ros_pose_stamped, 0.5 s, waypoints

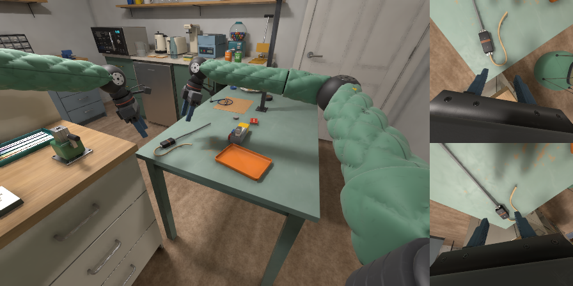R 858 -231 132, -2 37 -93, -100 -4 0, 56. L 809 -44 129, -4 -28 -96, -99 13 0, 56. Camera 144 -40 483, 75 -35 -57, -42 -91 0
right_pose: {position: {x: 0.8580, y: -0.2312, z: 0.1321}, orientation: {x: -0.707, y: 0.682, z: 0.137, w: 0.130}}
right_gripper: {position: 0.0560}
left_pose: {position: {x: 0.8087, y: -0.0445, z: 0.1287}, orientation: {x: 0.655, y: -0.742, z: 0.093, w: 0.107}}
left_gripper: {position: 0.0560}

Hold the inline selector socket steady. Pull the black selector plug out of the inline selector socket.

right_pose: {position: {x: 0.8805, y: -0.1784, z: 0.0696}, orientation: {x: -0.802, y: 0.553, z: 0.187, w: 0.129}}
left_pose: {position: {x: 0.8464, y: -0.0878, z: 0.0718}, orientation: {x: 0.806, y: -0.561, z: 0.157, w: 0.108}}
